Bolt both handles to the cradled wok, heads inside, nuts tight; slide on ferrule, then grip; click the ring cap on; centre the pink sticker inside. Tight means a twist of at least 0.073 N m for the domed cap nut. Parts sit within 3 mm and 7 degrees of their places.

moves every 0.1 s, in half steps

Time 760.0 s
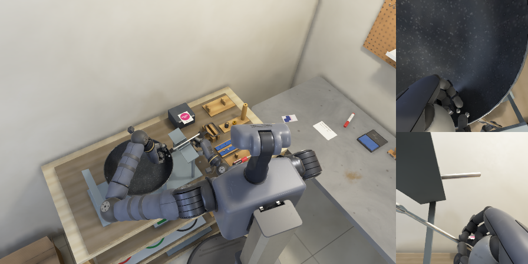C552 R493851499417532546503421561000t518540606i519553608m507545563r489543556l478542551e608836448 L464829472569551551527416547004t517467606i518439608m506456574r490459565l478461560e420799383

R492490490 L505500504455466464500
R493494492501502503500 L505500502471478476500
R492494494 L505502502
R494494495 L504502502
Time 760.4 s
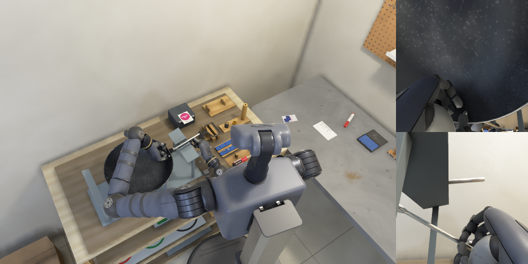C552 R491849498418529548506420559000t518540606i519553608m507545563r489543556l478542551e605837447 L465829473570550551508423564004t518467606i518439607m506456574r490460566l478461560e422801388

R494494495 L504504502
R494496495 L503504503500500500500
R495496496 L503502503
R497498497
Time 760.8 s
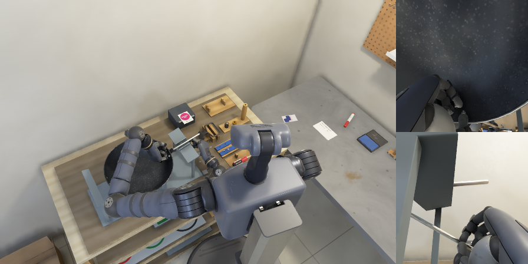C552 R490848497418529548506420559000t518540606i519553608m507545563r489543556l478542551e604837446 L465830473570550551508423564004t518467606i518439607m506456574r490460566l478461560e423802388

R497498497 L502500501
hold
hold
hold
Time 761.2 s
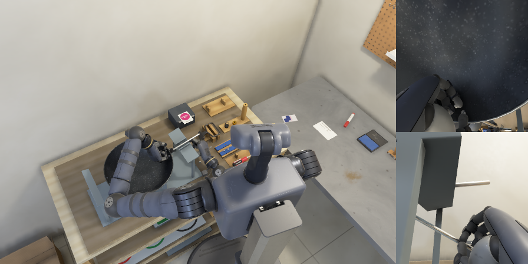C552 R489848496418530548506420559000t518540606i519553608m507545563r489543556l478542551e604838446 L465830474570550551508423564004t518467606i518439607m506456574r490460566l478461560e423802389

hold
hold
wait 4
L502500501
hold
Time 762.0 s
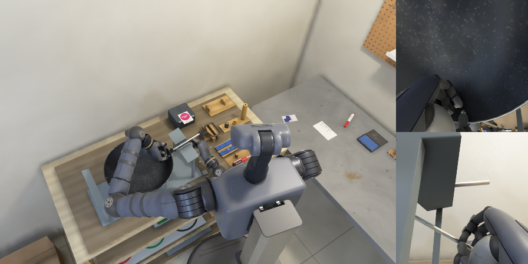C552 R489848496418530548506420559000t518540606i519553608m507545563r489543556l478542551e604838446 L465830474570550551508423564004t518466606i518439607m506456574r490460566l478461560e423802389

hold
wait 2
Li500501500
Lt500496500i501505500
hold
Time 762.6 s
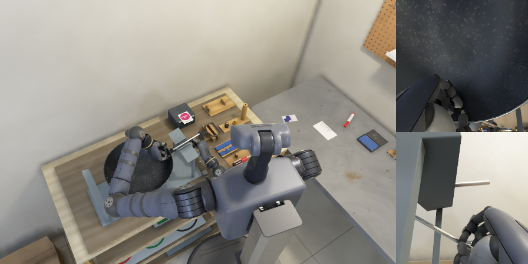C552 R489848496418530548506420559000t518540606i519553608m507545563r489543556l478542551e604838446 L465830474570550552508423564002t518466606i518440608m506456574r490460566l478461560e423802389

Li501505500
Lt500503500i500505500
hold
Lt500500499i500501499
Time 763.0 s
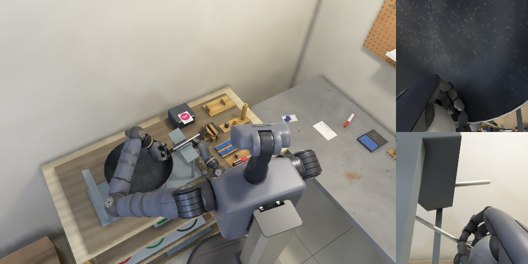C552 R489848496418530548506420559000t518540606i519553608m507545563r489543556l478542551e604838446 L465830474570550551508423564000t518466606i519446608m507456574r490460566l478461560e423802389

Lt500496498i500502498m500500498r500500498l501500498
Lm500500497r500500497
Lt500496498i500504498m500500497l501500497
Lt501495498i501504498m500500497r500500497
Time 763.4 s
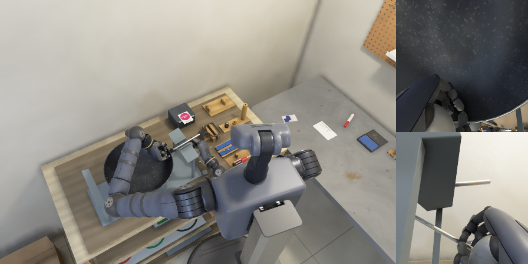C552 R489848496418530548506420559000t518540606i519553608m507545563r489543556l478542551e604838446 L465830474570550551508423564000t518465606i519446607m507456571r490460563l479461558e423802389

Lt501494498i501505498m500500497r500500497l500500497
Lt500497500i500502500m500500497
Lt500498500m500500497r500499498l500499498
L501502498
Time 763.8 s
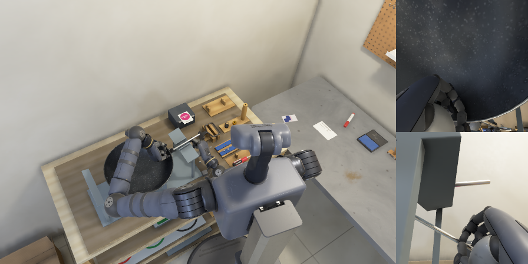C552 R489848496418530548506420559000t518540606i519553608m507545563r489543556l478542551e604838446 L465830474570550552508423564000t518462605i519449606m507456568r491460560l479461555e423802389

Lt500497499i500501500
hold
hold
Li500502500
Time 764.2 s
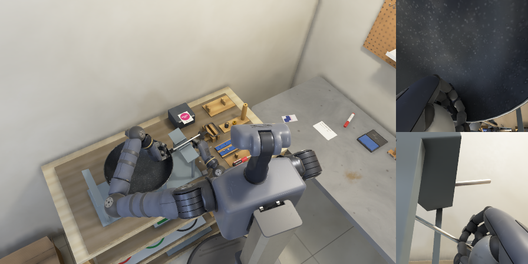C552 R489848496418530548506420559000t518540606i519553608m507545563r489543556l478542551e604838446 L465830473570550552508423564000t517462605i519449606m507456567r491459560l479460554e423802389

hold
hold
Lt501496499m500500501
Lr499500500
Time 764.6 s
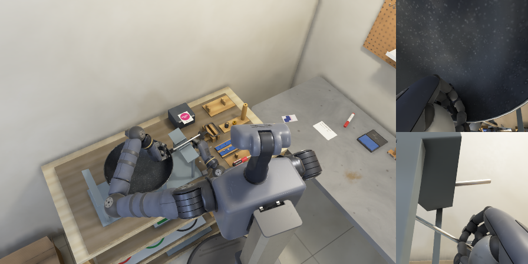C552 R489848496418530548506420559000t518540606i519553608m507545563r489543556l478542551e604838446 L465830473570550552508423564000t517462605i519450607m507456567r491459560l479460554e423802389

L500502500503498497500t501499500i500498500m500500502r499500502l500500502
R501500498 L500502500507496494500t500503501i499493501m499499504r500500503l500502503
R499500497 Lt500505501i499490501m499499504r500500504l501502503
Lt500506501m500499504r500499503l501501503
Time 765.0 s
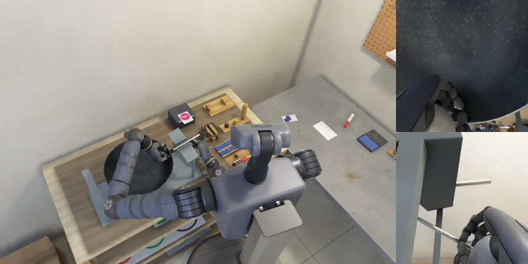C552 R489848496417530548506420559000t518540606i519553608m507545563r489543556l478542551e604838446 L465830473570546554505421561001t517465606i519442607m506456571r490459563l479462557e422802386

R498498499 Lr500500502
Lm500500502r500500502
R498498499 Lt501500500m500501501l500499501
Lt500499500m500501501r500501501
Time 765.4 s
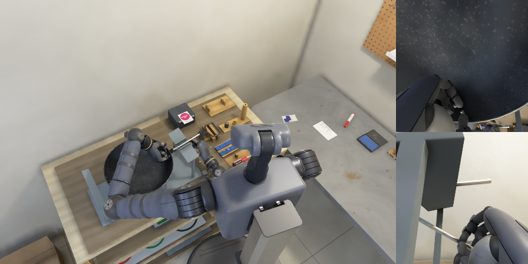C552 R489848496418530548506420559000t518540606i519553608m507545563r489543556l478542551e604838446 L465830474570547554505421562005t518467606i518439608m506456573r490459565l479461559e422802386

R499498497 Lm500501501r500501501
hold
hold
hold
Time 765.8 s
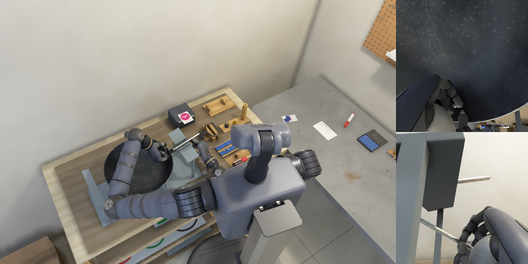C552 R489848496418530548506420559000t518540606i519553608m507545563r489543556l478542551e604838446 L465830474570547554505421562003t518466606i518439608m506457574r490460566l479461560e422802386

Lt500499500i500502500
Lt500496500i500505500
hold
Li500505500
